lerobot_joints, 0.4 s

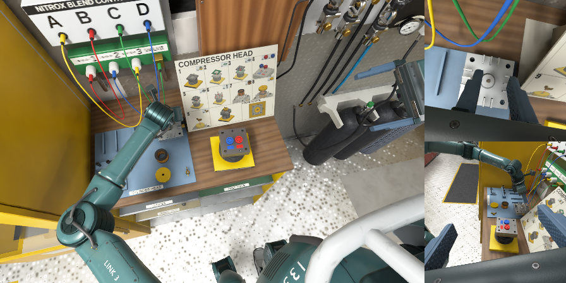R joints 28 64 4 110 -45 80 -63, 382 -243 395, 12 95 -29, 95 -2 31, 110. L joints 73 39 -79 82 -123 65 43, 634 215 117, 50 -4 -86, -7 -100 0, 33. Torso joints 483. Base. Camera 190 168 807, 41 -11 -91, -26 -97 0
{"right_j1.pos": 28.2, "right_j2.pos": 63.7, "right_j3.pos": 4.4, "right_j4.pos": 110.3, "right_j5.pos": -44.7, "right_j6.pos": 80.4, "right_j7.pos": -62.8, "right_grip.pos": 100, "left_j1.pos": 73.2, "left_j2.pos": 39.0, "left_j3.pos": -78.9, "left_j4.pos": 82.1, "left_j5.pos": -122.7, "left_j6.pos": 65.1, "left_j7.pos": 42.7, "left_grip.pos": 30, "t1.pos": 483.4, "forward.pos": 0.0, "left.pos": 0.0, "turn_left.pos": 0.0}

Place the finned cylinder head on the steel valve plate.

{"right_j1.pos": 28.2, "right_j2.pos": 63.7, "right_j3.pos": 4.4, "right_j4.pos": 110.3, "right_j5.pos": -44.7, "right_j6.pos": 80.4, "right_j7.pos": -62.8, "right_grip.pos": 100, "left_j1.pos": 73.0, "left_j2.pos": 39.0, "left_j3.pos": -78.9, "left_j4.pos": 81.2, "left_j5.pos": -123.4, "left_j6.pos": 64.6, "left_j7.pos": 43.4, "left_grip.pos": 30, "t1.pos": 483.4, "forward.pos": -0.2, "left.pos": 0.0, "turn_left.pos": 0.0}
